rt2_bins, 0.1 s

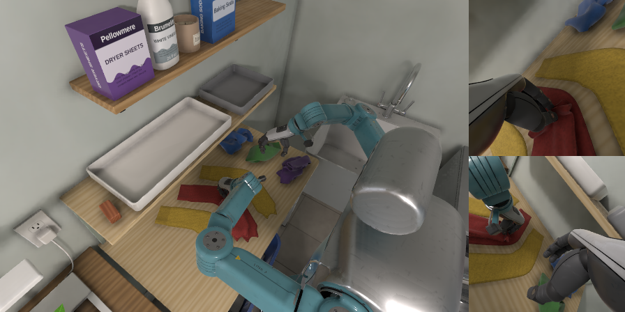R 454 -209 1063, 0 0 -100, 93 36 0, 60, tips 15 9 124, 21 85 126, 4 85 125. L 541 -35 889, 1 0 -100, -100 9 -1, 0, tips 17 -42 123, 21 -57 126, 4 -55 124. Base. Camera 205 432 1787, 37 -55 -75, -81 -58 3

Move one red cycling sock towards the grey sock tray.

0 128 128 128 128 128 128 95 128 128 128 128 128 128 128 128 128 128 128 128 128 128 128 254 126 142 135 129 117 133 128 120 130 128 128 128
